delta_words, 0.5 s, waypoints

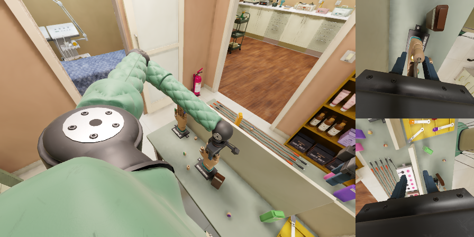R 496 453 175, 0 100 0, -80 0 -60, 41. L 187 681 377, 0 100 0, -80 0 -60, 40. Base. Head 53 46. Camera 1676, 0 72 69, 100 1 0

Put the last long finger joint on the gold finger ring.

R left 2 up 1 away 1 tipaway 0 L right 11 up 105 near 1 B500500500 E500500
